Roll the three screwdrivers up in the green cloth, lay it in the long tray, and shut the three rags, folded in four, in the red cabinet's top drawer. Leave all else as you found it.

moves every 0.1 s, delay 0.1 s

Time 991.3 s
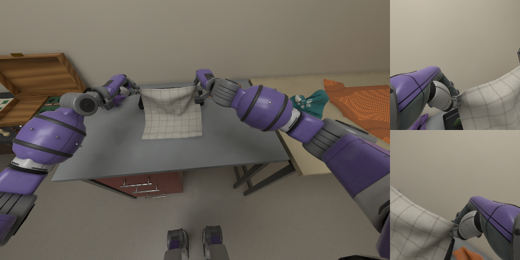C555 R502591372475585547480448583000t515542625i524548625m508552626r490543555e583568288 L437592367539578549494555417000t516457624i523449626m506458623r490456555e399577252 E495555

R499509507 L499509507
R499504503
R500501501
hold
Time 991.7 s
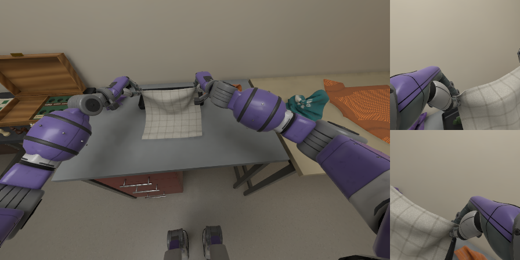C555 R501595375475585547480448583000t515542625i524548625m508552626r490543555e580569288 L437595370539578549494555417000t516457624i523449626m506458623r490456555e401577255 E495555

hold
hold
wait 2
R500504498503500500500 L500505498502499501500
R500509496505500500500 L500509496505499503500
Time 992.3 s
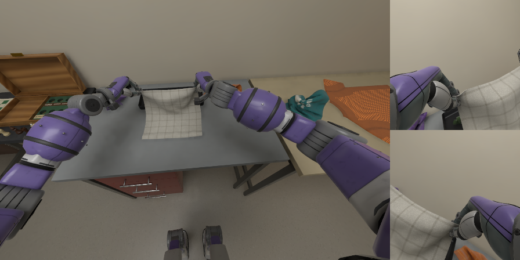C555 R502595376475585547480448583000t515542625i524548625m508552626r490543555e580569289 L436595370539578549494555417000t516457624i523449626m506458623r490456555e400577255 E495555

R500513492507500500500 L501513492507498504500
R500513490509500501500 L501513490508498504500
R500513487508500501500e501518483 L502512488507498503500
R501511486506500500500e503514485 L501510486506498502500
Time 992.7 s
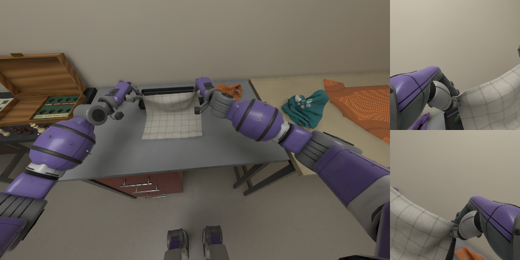C555 R502600373475579555480440577000t515542625i524548625m508552626r490543555e580576283 L437600368534575557493562422000t516457624i523450626m506458623r490456555e402581249 E495555

R502508485505500500500e503512485 L502509484505499502500
R502508483505500501500e503513483 L502508484505499502500
R501509483505500501500e503513482 L502508483505499502500
R501509484505500500500e502512483 L502509483504499502500
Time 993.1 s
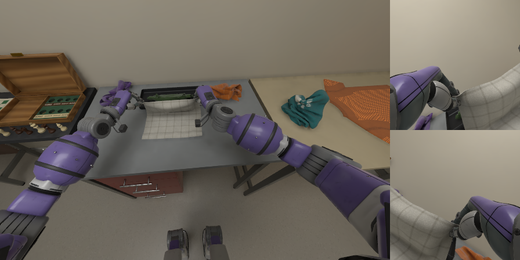C555 R502603367474574561480434572000t515542625i524548625m508552626r490543555e582581276 L437603361530571563493568427000t516457624i523450626m506458623r490456555e403586241 E495555

R501509484504500500500e502510484 L501509484504499501500
R501509485503500500500e502509485 L502509485503499501500
R501510486502500500500e501508486 L501510486502499501500
R501510485502500500500e501508486 L502510485
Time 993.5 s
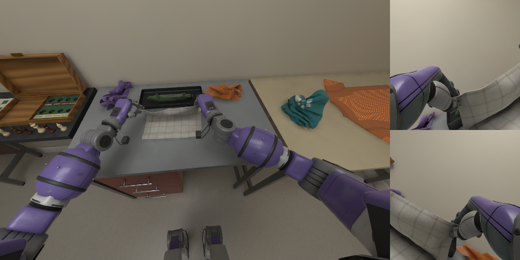C555 R503607360474571566481430568000t515542625i524548625m508552626r490543555e583586269 L437607355527568568492572431000t516457624i523450626m506458623r490456555e405589234 E495555

R501510485502500501500e501507486 L501510485502499501500
R501511485502501500500e501507486 L501511486502499501500
R501509488502500500500 L502508489
R500506492 L501506492501500500500
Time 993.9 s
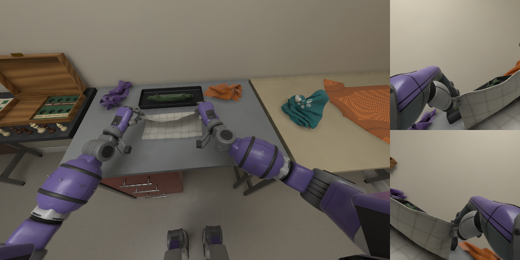C555 R503611354474569568481428566000t515542625i524548625m508552626r490543555e583589264 L438611349526567570492573433000t516457624i523450626m506458623r490456555e407591227 E495555

R501503496501500500500
L500502499
R500501500
hold
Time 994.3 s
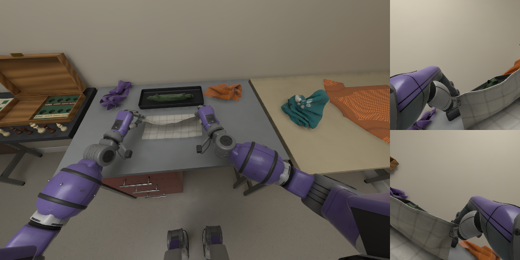C555 R503613352474568569481427565000t515542625i524548625m508552626r490543555e583590261 L438613347525566570492574433000t516457624i523450626m506458623r490456555e406591225 E495555

hold
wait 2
R500502497 L500502497
R500505495 L500504494
R500508492 L500507492
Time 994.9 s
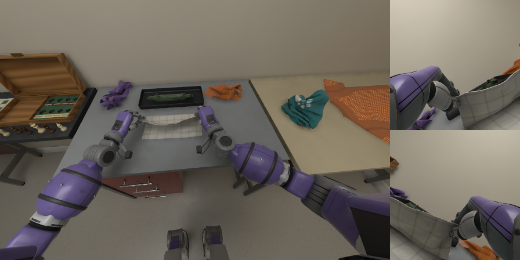C555 R503614351474568569481427565000t515542625i524548625m508552626r490543555e583590261 L438614346526566570492574433000t516457624i523450626m506458623r490456555e406591225 E495555

R500508491 L500509491
R501510490 L501510490
R501510490 L501510490
R501510491 L501510491
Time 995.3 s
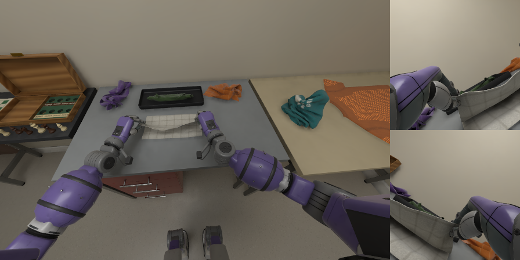C555 R503617347474568569481427565000t515542625i524548625m508552626r490543555e583591257 L438617342526566570492574433000t516457624i523450626m506458623r490456555e406591222 E495555

R500510492 L500511492
R500511492 L500511492
R501511492 L501511492
R501511492 L501511492
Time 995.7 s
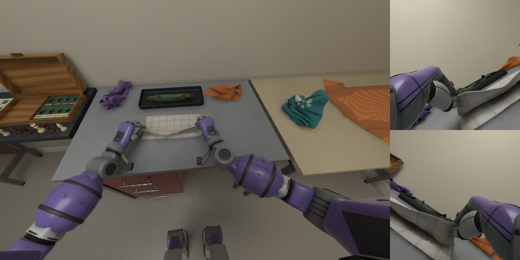C555 R504622343474568569481427565000t515542625i524548625m508552626r490543555e583593254 L439622338525566570492574433000t516457624i523450626m506458623r490456555e406590219 E495555

R500511493 L500511493
R500510495 L500510495
R500507496 L501507496
Re502499501 L500504498
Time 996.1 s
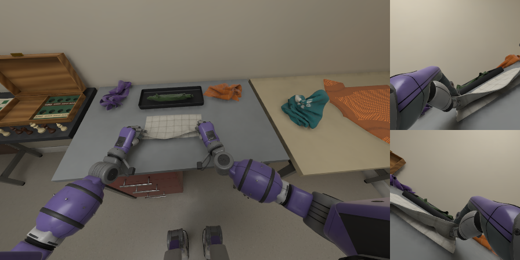C555 R504626341474568569481427565000t515542625i524548625m508552626r490543555e582594251 L439626336526566570492574433000t516457624i523450626m506458623r490456555e406590218 E495555

R500501499
hold
hold
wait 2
R500501502 L500500502
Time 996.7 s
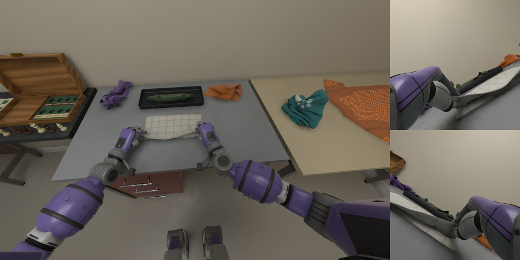C555 R504627340474568569481427565000t515542625i524548625m508552626r490543555e583594251 L439627335526566570492574433000t516457624i523450626m506458623r490456555e405590218 E495555

R500501503 L500501503
R500501504 L500501503
R500501503 L500501503
R500500502
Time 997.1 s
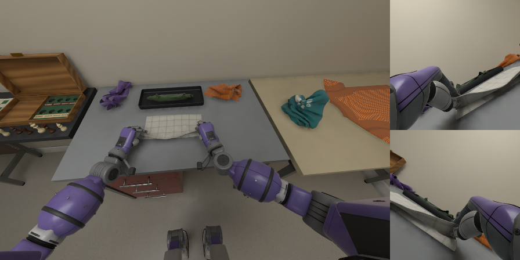C555 R504627342474568569481427565000t515542625i524548625m508552626r490543555e582594252 L439627336525566570492574433000t516457624i523450626m506458623r490456555e406590219 E495555

R500500501
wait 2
Rt504530486i495486493 Lt502475487
Rt503521490i497492496m497491494r500499502 Lt501483492i498509496m499502497r500501503
Rt501503497i500506501m498502498r500499505 Lt500499498i500497499m501489502r500501505
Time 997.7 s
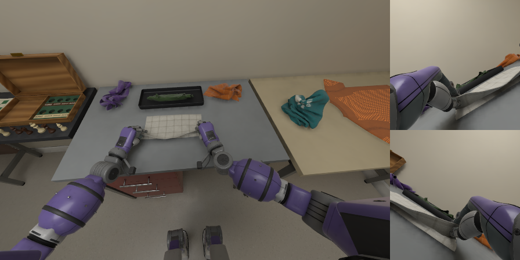C555 R504627342474568569481427565000t515542625i524548625m508552626r490543555e582594252 L439627337526566570492574433000t516457624i523450626m506458623r490456555e406590219 E495555

Rt500490499i500511501m499509499r500496507 Lt499511500i501490500m501483502r500503508
Rt501488500i500513500m499510500r500497507 Lt499514501i499490499m501486502r500501506
Rt500489501i499510499m499509501r500499506 Lt498515502i499490500m500488502r500501505
Rt500495501i499505500m500503501 Lt499506501i500496500r500501503
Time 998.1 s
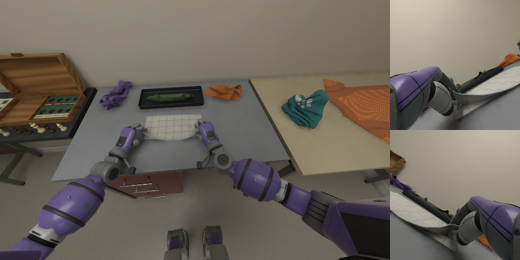C555 R504627342474568569481427565009t515535624i524558626m507560625r490539563e582594252 L439627337526566570492574433007t515464623i524441625m506443624r490459563e406590219 E495555

Rt500499500i500501500 Lt500500501
Rt500501500 Lt500498500
Li500501500
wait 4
R501500499 L499500499
R502500496 L498500496
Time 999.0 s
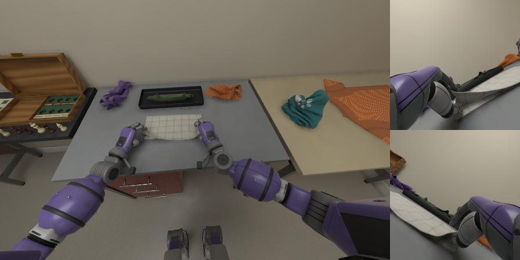C555 R504627342474568569481427565017t515531624i524563625m507563626r490540566e582594252 L439627337526566570492574433016t515469624i524438625m506438625r490460566e406590219 E495555

R504500493 L497500493
R506500491 L496500490
R507500489 L495499488
R508499488 L494499487
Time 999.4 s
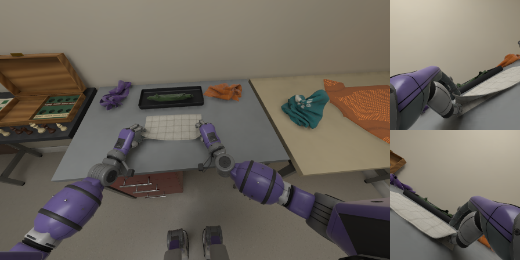C555 R505627339474568569481427565017t515531624i524563625m507563626r490540566e584594250 L437627334526566570492574433016t515469624i524438625m506438625r490460566e404589217 E495555

R510499486 L493500485
R513497481 L491497479
R516494478 L488494475
R517490482499501499500e520488491 L487490479499499500500
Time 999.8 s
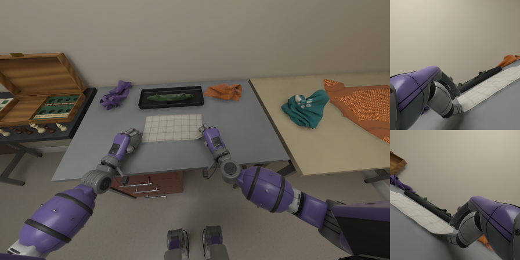C555 R510626333474568569481427565017t515531624i524563625m507563626r490540566e589592245 L434626327525566570492574433016t515469624i524438625m506438625r490460566e401586211 E495555

R518488490497503498500 L487487487497497501500
R518485498495505497500 L488485495495495501500
R517482503494506496500 L490483499493493501500
R517478506494506495500 L491478500492493501500
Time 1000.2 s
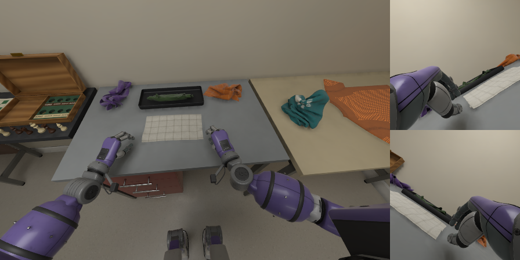C555 R517622328478571567482430569017t515531624i524563625m507563626r490540566e597587243 L429621321522569569494571430016t515469624i524438625m506438625r490460566e401583203 E495555

R517477509494506495500 L492476500493493501500
R518474513494507496500 L493474500493492501500e541524497
R517473515494507496500 L493473501493492501500e538522504
R514476515495505496500 L495476500494494501500e526516508
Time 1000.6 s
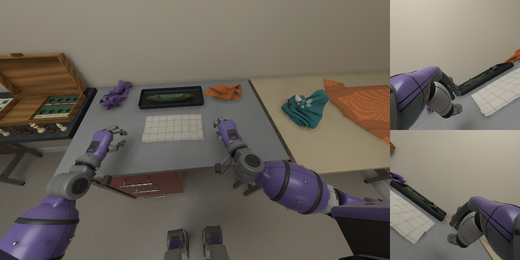C555 R525612331489578561485438577017t515531624i524563625m507563626r490540566e601582247 L425612320514577562501563422016t515469624i524438625m506437625r490460566e416591198 E495555

R509482513496503497500 L497482500495496500500
R504490507 L499491500
L500496500500499500500
L500500500
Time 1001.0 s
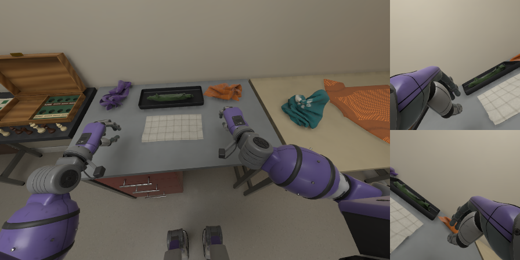C555 R530604336495582557486443581017t515531624i524563625m507563626r490540566e603578253 L423604320510581557506557418016t515469624i524438625m506437625r490460566e423596201 E495555

hold
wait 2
R500500501
L501500501
hold
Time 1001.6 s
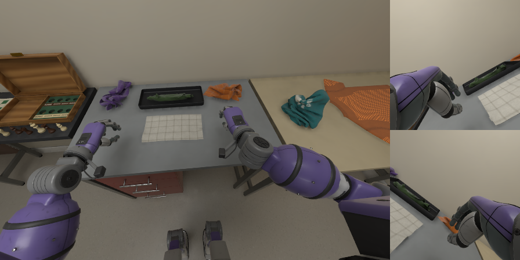C555 R530604336495582557486443581017t515531624i524563625m507563626r490540566e603578253 L423604320510581558507558419016t515469624i524438625m506437625r490460566e423596201 E495555

hold
hold
B501499500
B504495500
R501500501 B508489500
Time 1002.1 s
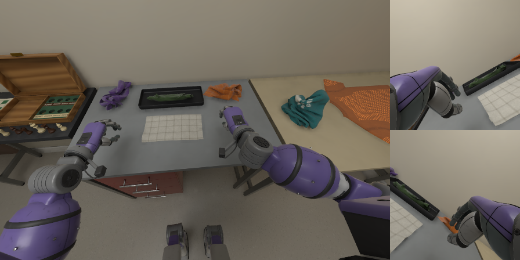C555 R530604336495582557486443581017t515531624i524563625m507563626r490540566e603578253 L424604321510581558507558419016t515469624i524438625m506437625r490460566e423596201 E495555

L501500501 B512482499
B516477499
B519473499
B522469500
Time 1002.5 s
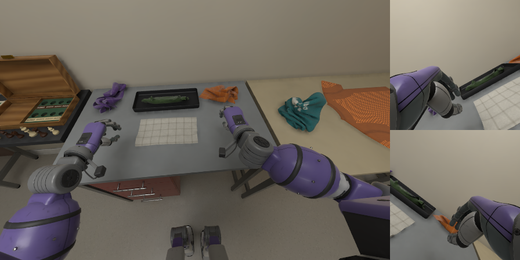C555 R530604337495582557486443581017t515531624i524563625m507563626r490540566e601578252 L423604320510581558507558419016t515469624i524438625m506437625r490460566e422596200 E495555

B523466499
B524464499
B525464499
B526464499
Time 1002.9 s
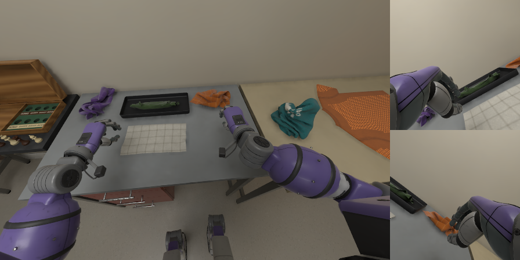C555 R530604337495582557486443581017t515531624i524563625m507563626r490540566e601578251 L423604320510581558507558419016t515469624i524438625m506437625r490460566e421596199 E495555

B524466499
B522468499
B521470500
B518474500
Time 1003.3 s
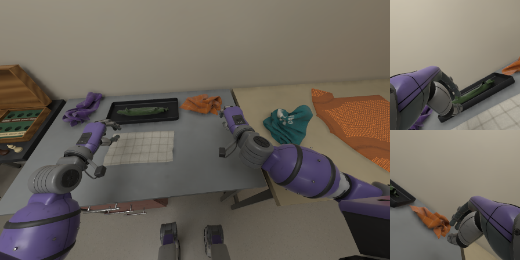C555 R530604336495582557486443581017t515531624i524563625m507563626r490540566e601578252 L423604320510581558507558419016t515469624i524438625m506437625r490460566e422596199 E495555

B514479499
B511484499
L499500498500500500500 B507490500
hold
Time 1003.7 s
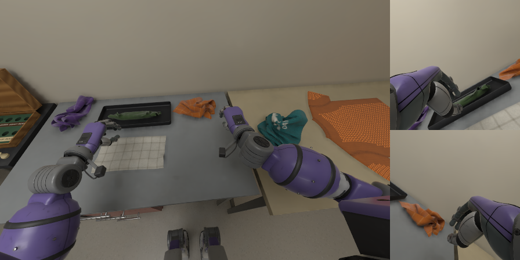C555 R530604336495582557486443581017t515531624i524563625m507563626r490540566e602578252 L423604320509581558507558418016t515469624i524438625m506437625r490460566e423596200 E495555

L499500500
hold
hold
hold
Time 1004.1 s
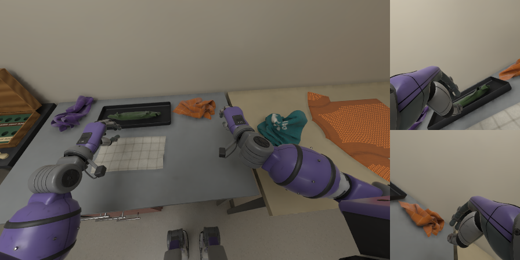C555 R530604337495582557486443581017t515531624i524563625m507563626r490540566e603578253 L424604321510581558507557418016t515469624i524438625m506437625r490460566e424596201 E495555

R492500506498502500500t500498500i500501500m500501500
R483500512496503501500
R475501518494505501500
R471502522493506501500
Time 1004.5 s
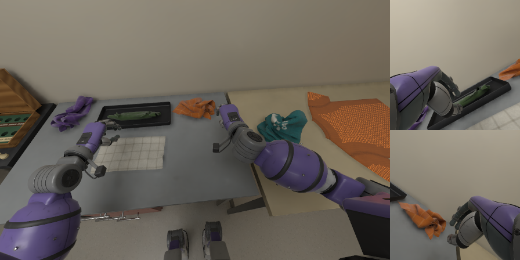C555 R526604340496584554489446583019t515530625i524564625m507564626r490540566e599581256 L423604321509581558506557418016t515469624i524438625m506437625r490460566e423596201 E495555

R469502523493506501500
R470503521493506501500
R470504520493506501500e459506527
R471505520493506501500
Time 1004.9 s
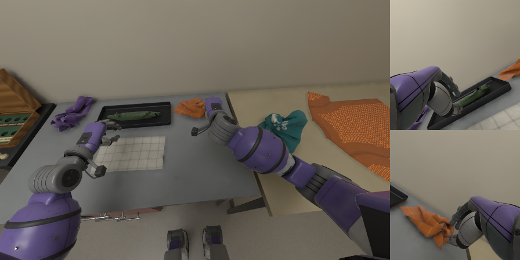C555 R513606349500589545498455589019t515530625i524564625m507564626r490540566e581588267 L423604321509581558506557418016t515469624i524438625m506437625r490460566e423596201 E495555

R473507520493506501500
R474509519493506500500
R473515518493505500500
R472521519493505501500
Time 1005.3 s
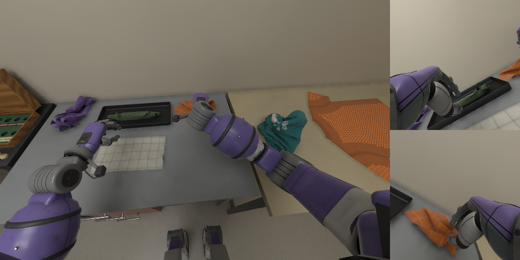C555 R501609357503593535506465593019t515529625i524564625m507564626r490540566e564588277 L423604321509581558506557418016t515469624i524438625m506437625r490460566e423596201 E495555

R476524517493505501500
R483523514494504501500
R491521510497503501500
R498518507
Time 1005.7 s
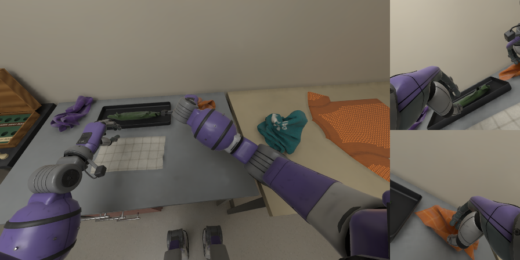C555 R492619363503597525513474596019t515529625i524564625m507564626r490540566e549587281 L423604321509581558507557418016t515469624i524438625m506437625r490460566e424596201 E495555

R501516505e499499501
R500514504
R500512503
R501512502
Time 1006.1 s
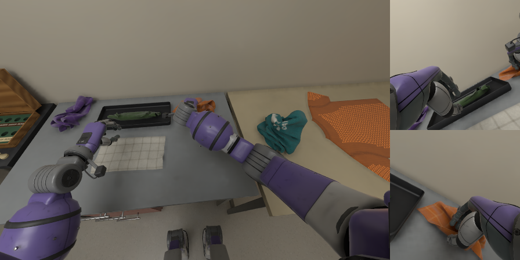C555 R492626366503597526514474596019t515529625i524564625m507564626r490540566e547587282 L423604321509581558506557418016t515469624i524438625m506437625r490460566e423596201 E495555

R502509501
R501505501
hold
hold
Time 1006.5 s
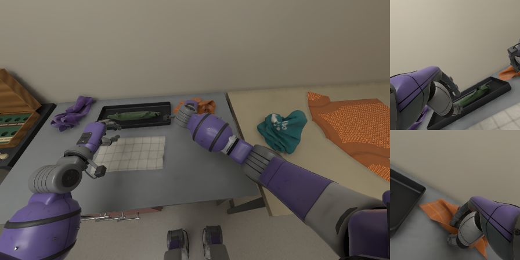C555 R493629366503597526514474596019t515529625i524564625m507564626r490540566e546587281 L423604321509581558506557418016t515469624i524438625m506437625r490460566e423596201 E495555

hold
hold
hold
R501500499
hold
R500500499
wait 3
Rt500506500i500495500m500494500
R500501500
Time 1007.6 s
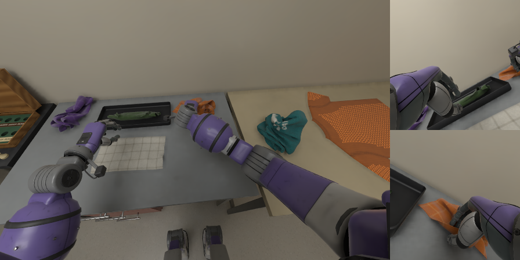C555 R493629366503597526514474596019t515529625i524564625m507564626r490540566e547587281 L423604321509581558506557418016t515469624i524438625m506437625r490460566e423596201 E495555

Rt500506500i500495500m500494500
Rt500505500i500495500m500494500
Rt500505500i500495500m500494500
Rt500505500i500495500m500494500
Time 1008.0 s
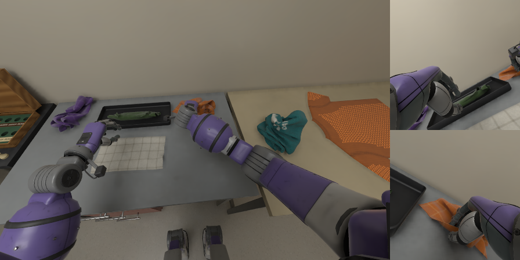C555 R493629366503597526514474596006t515536625i524558625m507556626r490540566e546587281 L423604321509581558506557418016t515469624i524438625m506437625r490460566e423596201 E495555

Rt500505500i500494500m500494500
Rt500507500i500494500m500493499
Rt500508499i499493498
Rt501515495i498493497m498491495r500501499
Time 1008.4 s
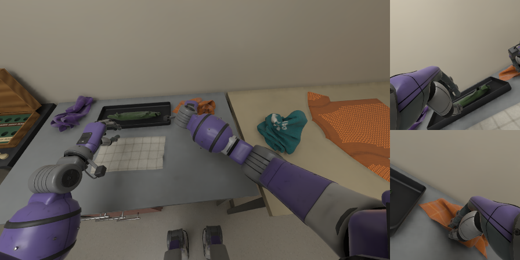C555 R493629366503597526514474596000t515538626i525552626m507552628r490540566e546587281 L423604321509581558506557418016t515469624i524438625m506437625r490460566e423596201 E495555

Rt502529490i496488495m497485492r500500497
Rt504538484i495485493m497481489
Rr500500497
R500501500r500500497
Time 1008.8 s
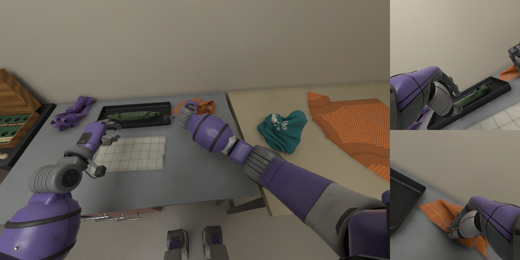C555 R493629366503597526514474596000t515539626i523547625m508552628r490540564e547587281 L423604321509581558506557418016t515469624i524438625m506437625r490460566e423596201 E495555

Rr500500497
R500502500r500500497
Rr500501497
R500502500r500501497
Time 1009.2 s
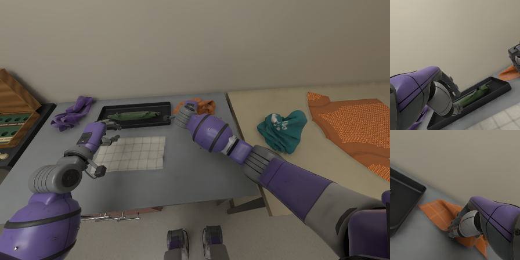C555 R493630366503597526514474596000t515540626i523549625m507552628r490540560e546588281 L423604321509581558506557418016t515469624i524438625m506437625r490460566e423596201 E495555

hold
Rt503536484r500501498
R500501500
Rr500501499
Rr500501499
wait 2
